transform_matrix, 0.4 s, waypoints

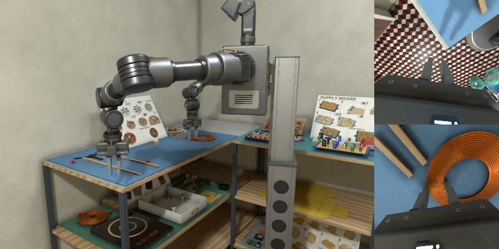R 407 -403 859, 0 0 -100, -70 -71 0, 38. L 499 400 914, 0 0 -100, -94 -35 0, 20. Base. Camera -57 1348 1312, 27 -94 -20, -96 -27 -1
right matrix: 0.714 -0.701 -0.001 0.407 -0.701 -0.714 -0.003 -0.403 0.002 0.003 -1.000 0.859; gripper: 0.038
left matrix: 0.346 -0.938 0.001 0.499 -0.938 -0.346 -0.001 0.400 0.002 -0.001 -1.000 0.914; gripper: 0.020
base: 0.000 0.000 0.000

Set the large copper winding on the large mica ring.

right matrix: 0.795 -0.607 -0.006 0.430 -0.607 -0.795 0.001 -0.417 -0.005 0.003 -1.000 0.904; gripper: 0.029
